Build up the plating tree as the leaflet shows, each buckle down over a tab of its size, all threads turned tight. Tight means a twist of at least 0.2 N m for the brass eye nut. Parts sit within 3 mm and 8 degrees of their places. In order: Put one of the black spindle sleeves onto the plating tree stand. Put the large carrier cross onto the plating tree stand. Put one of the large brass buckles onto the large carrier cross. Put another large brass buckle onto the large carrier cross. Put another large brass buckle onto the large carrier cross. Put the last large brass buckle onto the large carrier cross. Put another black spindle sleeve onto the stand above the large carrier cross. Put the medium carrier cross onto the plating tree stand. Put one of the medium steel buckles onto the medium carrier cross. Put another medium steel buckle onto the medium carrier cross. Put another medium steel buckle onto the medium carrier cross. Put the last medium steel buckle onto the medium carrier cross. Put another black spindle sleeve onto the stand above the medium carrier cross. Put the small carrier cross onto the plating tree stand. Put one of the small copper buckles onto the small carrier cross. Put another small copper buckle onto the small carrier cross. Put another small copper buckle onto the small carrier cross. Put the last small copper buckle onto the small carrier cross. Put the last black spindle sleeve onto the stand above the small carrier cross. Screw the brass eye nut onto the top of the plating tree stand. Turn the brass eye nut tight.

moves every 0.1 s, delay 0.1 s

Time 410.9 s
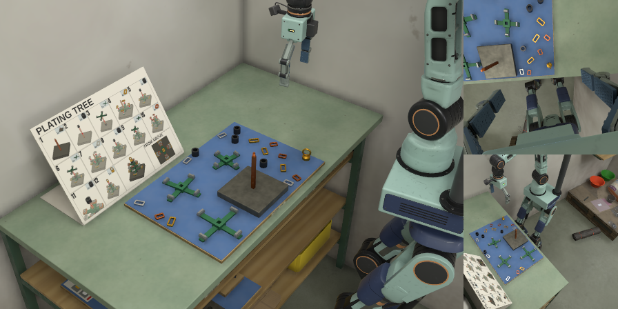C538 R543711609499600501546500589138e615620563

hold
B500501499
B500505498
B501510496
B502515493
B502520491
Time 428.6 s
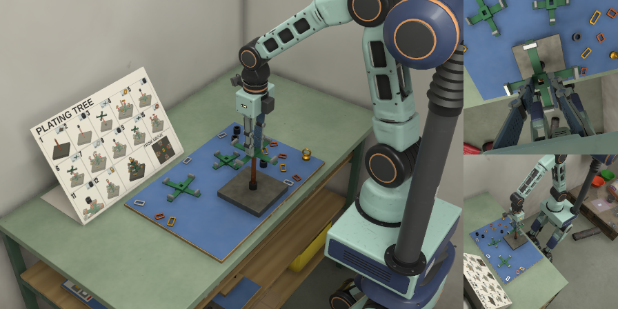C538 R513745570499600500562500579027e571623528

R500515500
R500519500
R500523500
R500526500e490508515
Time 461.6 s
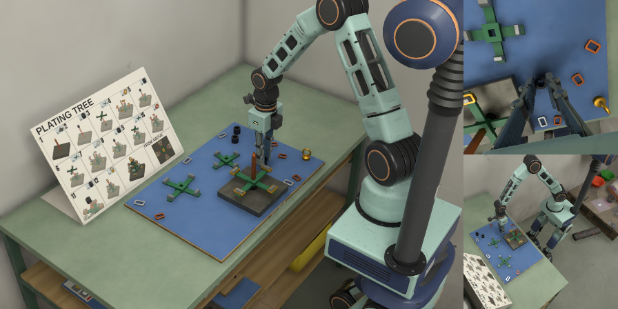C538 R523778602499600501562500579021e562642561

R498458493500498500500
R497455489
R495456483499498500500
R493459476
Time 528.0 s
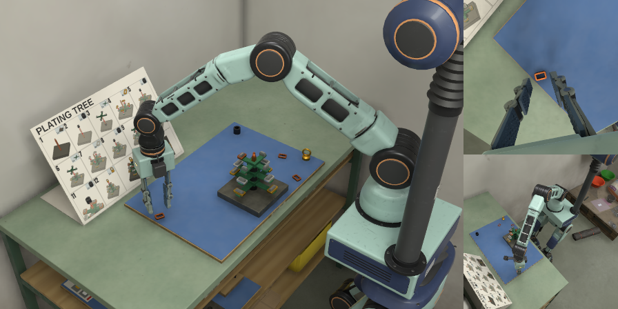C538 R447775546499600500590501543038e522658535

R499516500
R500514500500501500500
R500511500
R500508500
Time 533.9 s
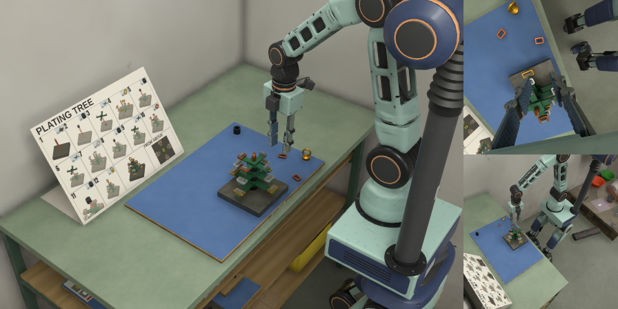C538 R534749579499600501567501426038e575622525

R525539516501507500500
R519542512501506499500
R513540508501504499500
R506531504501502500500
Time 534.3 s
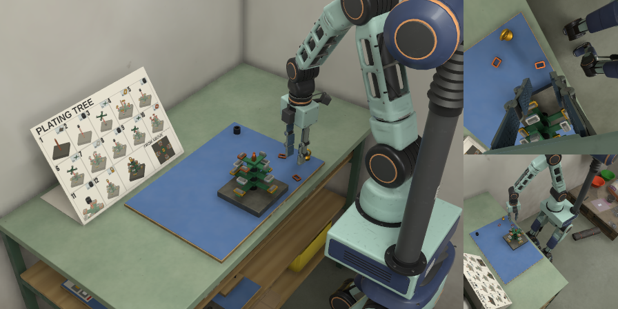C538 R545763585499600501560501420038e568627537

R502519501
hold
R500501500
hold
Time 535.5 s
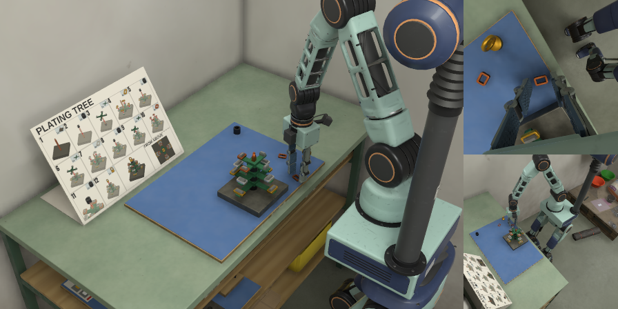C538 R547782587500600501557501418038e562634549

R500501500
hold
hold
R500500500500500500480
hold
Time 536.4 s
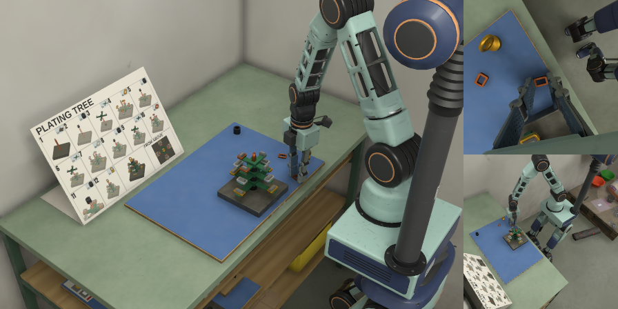C538 R547783587500600501557501418025e561635550

R500498500
R500489500500500500504
R499478500
R497465499500497500500
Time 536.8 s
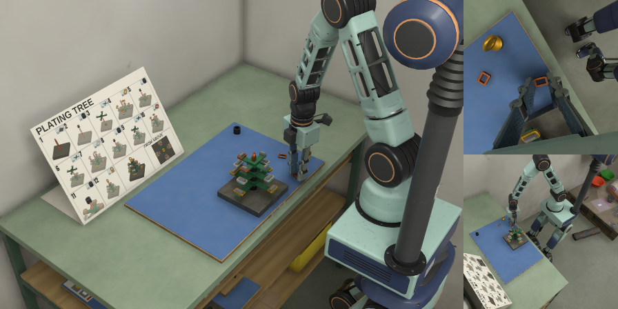C538 R547780587499600501557501418025e562634548

R492456497499494500500
R485455495499492500500
R477458493500490499500
R470462491500489499500
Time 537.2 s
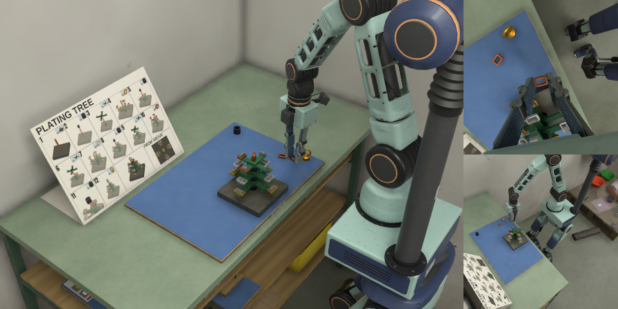C538 R542762585499600501565502424025e569626535

R465466489499490500500
R462472488499490500500
R461480488499491500500
R470494491500494500500
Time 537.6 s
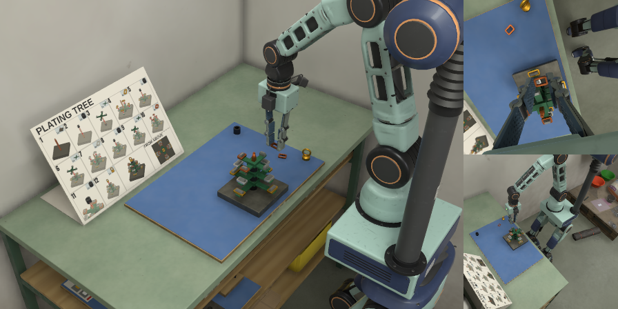C538 R527748580500600501576501435025e571623527

R482506494
R492508498500499501500
hold
hold
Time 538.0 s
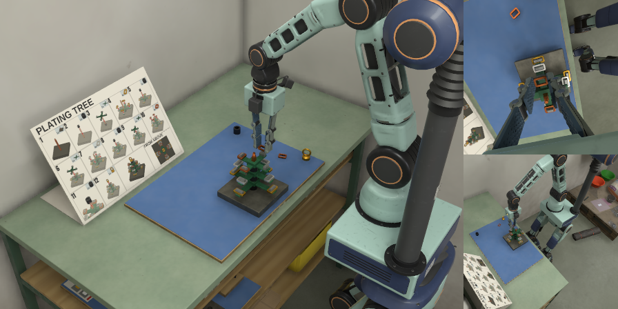C538 R520749578500600501578501438025e568624528

hold
R500504500
R500507500
R500509499499501500500
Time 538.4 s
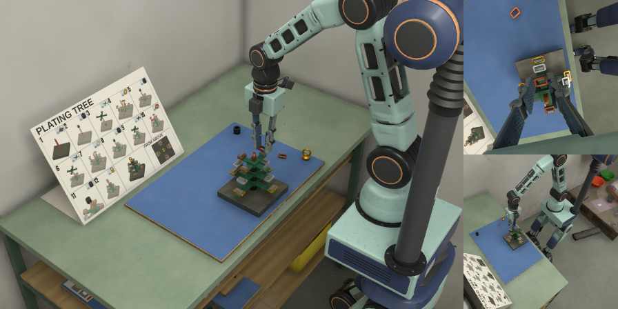C538 R520750578499600501578501438025e567624528

R500509499
R500508500
R500506500
R500504500
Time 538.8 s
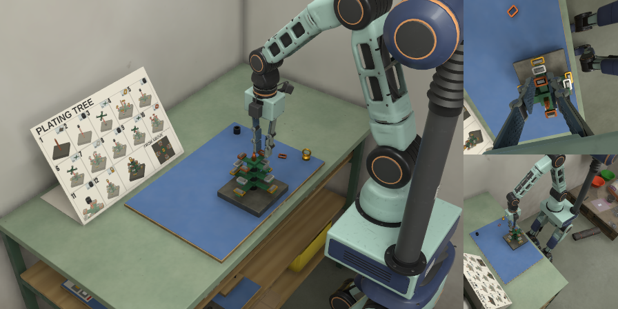C538 R520753578499600500578501437025e565625530

R500502500
hold
hold
R500500500500500500513
hold
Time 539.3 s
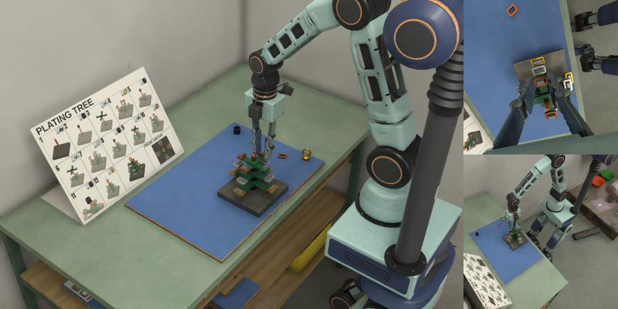C538 R520754578499600500578501437025e565626530

hold
hold
R500498500
R501488501500499500500
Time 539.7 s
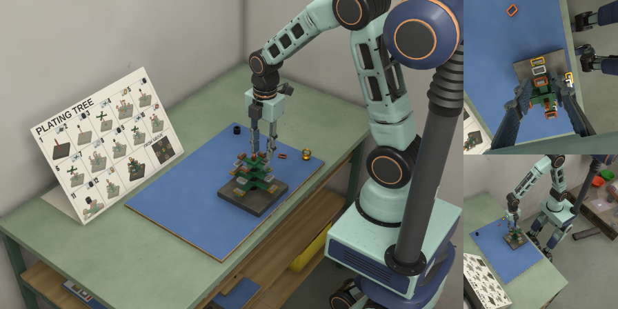C538 R520754578499600500578501437038e565626530

R503478505500498500500
R510480519500494500500
R517492534500490500500
R520510541500488500500
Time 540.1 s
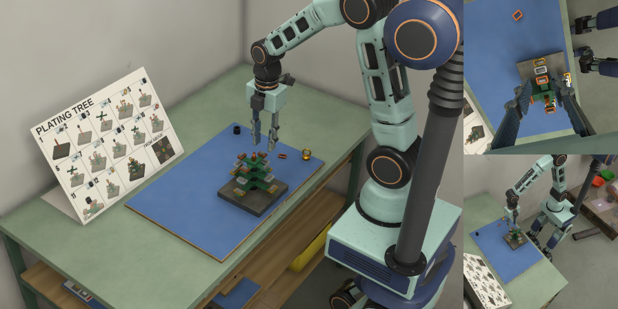C538 R522747582499600501581501441038e568624529

R521524541500487500500
R520532539501487500500e492515536
R519535537501488500500
R518537534501488500500
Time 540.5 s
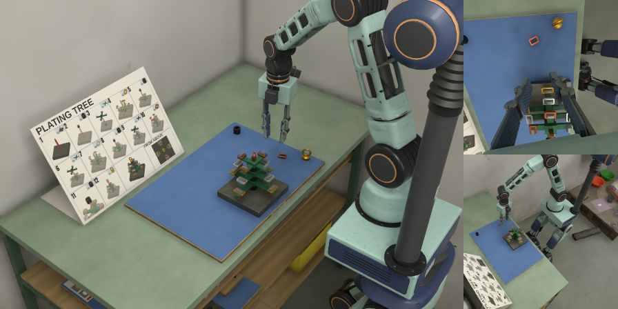C538 R530754597499600500589501455038e565629541

R516539531501488500500
R511534521501492500500
R506526512501496500500
R501514504
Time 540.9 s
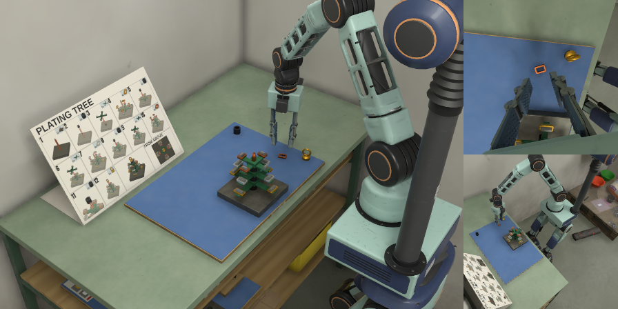C538 R538772612500600500596500472038e563638557

R500504501
hold
hold
R500507500
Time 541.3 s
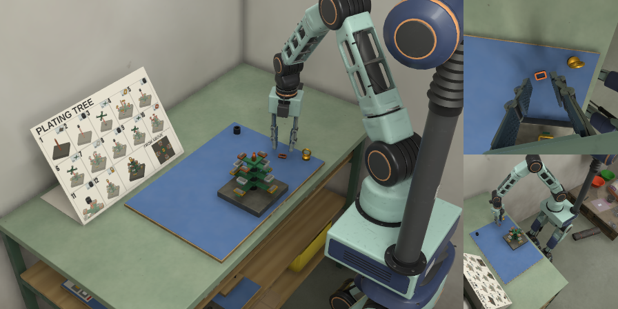C538 R539775613500600501596501473038e562640559

R500513500
R500516500
R500514501
R500511500
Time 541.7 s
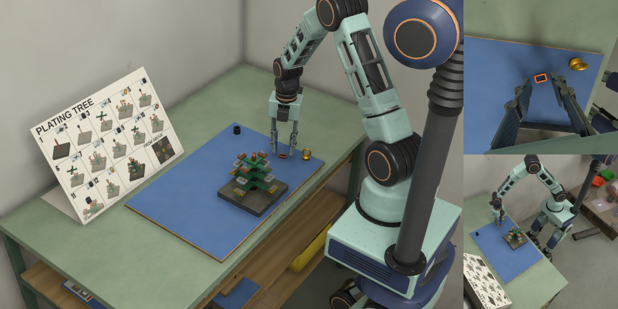C538 R539780613500600501596500473038e561642561

R499507500
R500504500
hold
R500500500
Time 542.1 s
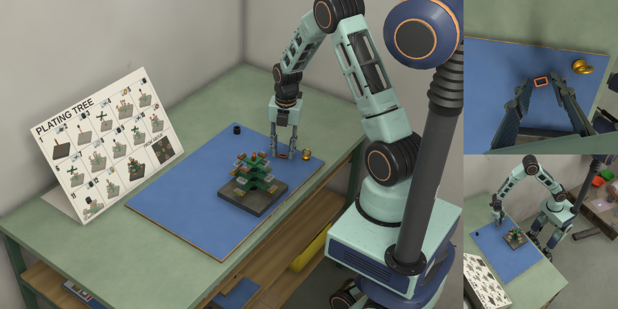C538 R538783614500600501596501473038e560644563

hold
R500500500500500500480
hold
hold
hold
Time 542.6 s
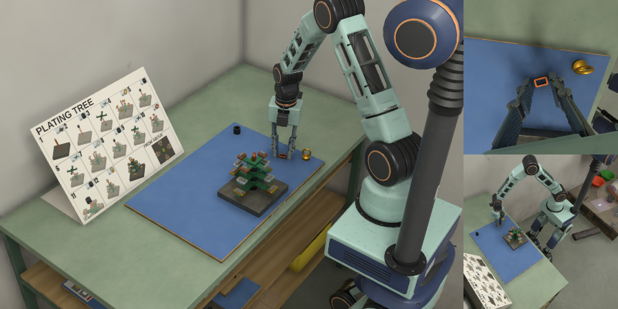C538 R538783614500600501596501473026e560644563

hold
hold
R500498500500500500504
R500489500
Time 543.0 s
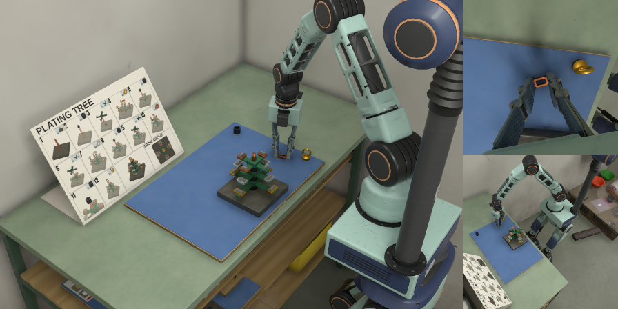C538 R538783614500600501596501473025e560644563

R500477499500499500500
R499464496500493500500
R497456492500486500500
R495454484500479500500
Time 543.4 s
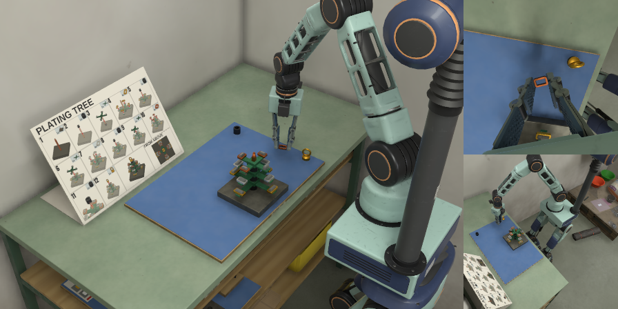C538 R538771612499600501598501480026e563639558

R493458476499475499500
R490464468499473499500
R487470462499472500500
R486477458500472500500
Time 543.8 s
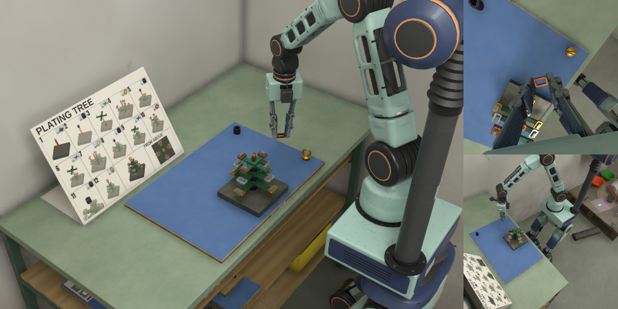C538 R534754601499600501598500518025e570629544

R485483455499472500500
R484487453499472499500
R484490453499473499500
R484494453499474500500
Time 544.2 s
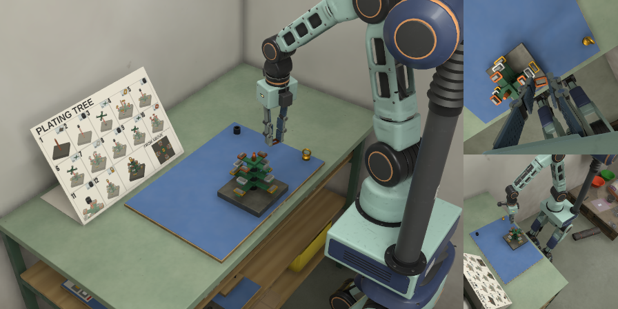C538 R528747584499600502585500552025e575623531

R486499456499477500500
R490507468499485500500
R493512481499493500500
R497510492
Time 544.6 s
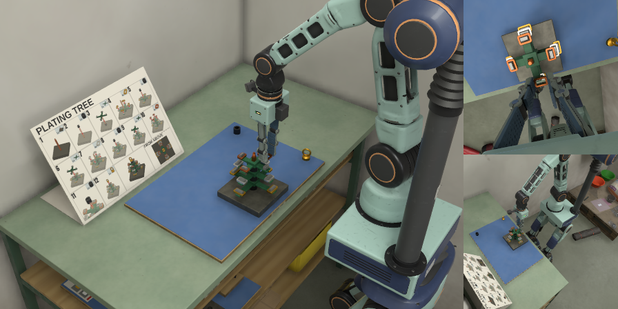C538 R522747565500600501563499578025e577621524

R499503498
hold
hold
R500504501
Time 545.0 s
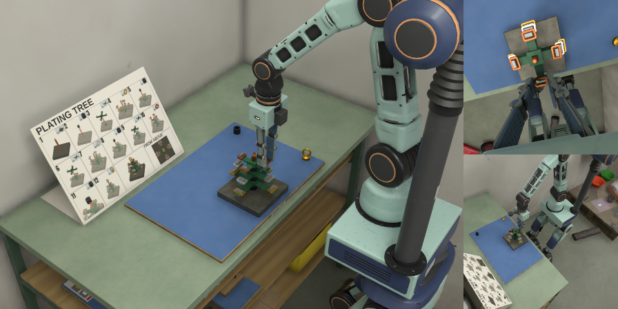C538 R522749563499600501562500578025e576621524

R500507501
R500509500
R500509500
R500508500
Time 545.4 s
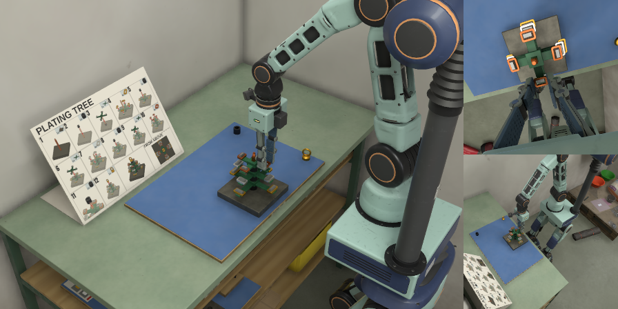C538 R522752563500600500562500578025e574622526

R500506500
hold
R500501500
hold
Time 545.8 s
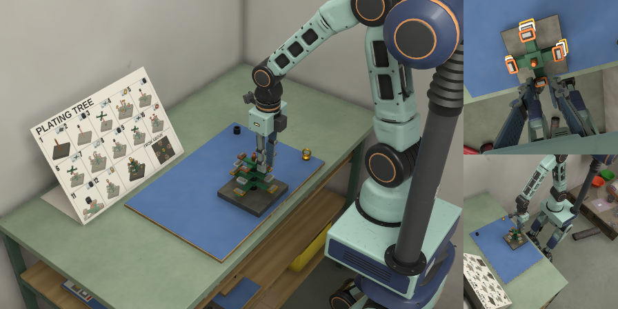C538 R521754564500600501562500578025e573623527

hold
R500500500500500500511
hold
hold
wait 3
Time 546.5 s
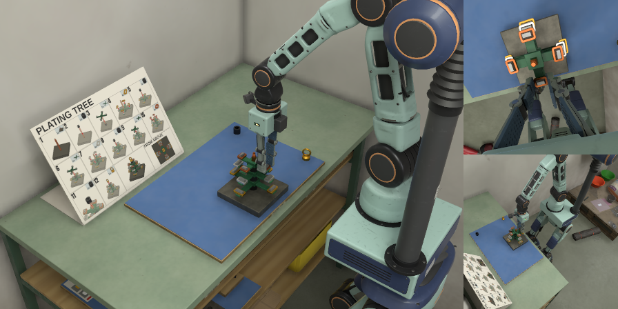C538 R522754563499600501562500578027e573623527

hold
hold
R500494501
R501483501
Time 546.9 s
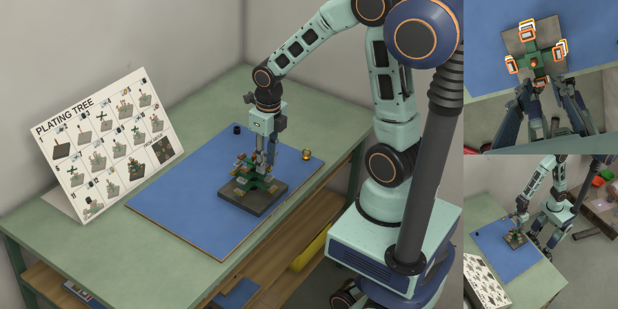C538 R522754563500600501562500578036e573623527

R507477508
R517476521
R518486534
R508500544
